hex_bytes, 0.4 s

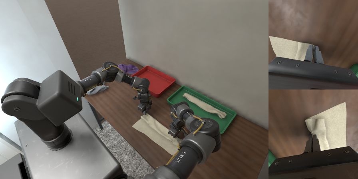R 196 907 481, 2 100 1, -73 3 -68, 2. L 8 906 687, 2 100 2, 73 -3 68, 8. Base. Camera 1755, -6 68 73, 100 9 0

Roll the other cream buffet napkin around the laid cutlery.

8008C074C9477FD7FBFFF80073D7466B7805806F3C800800800
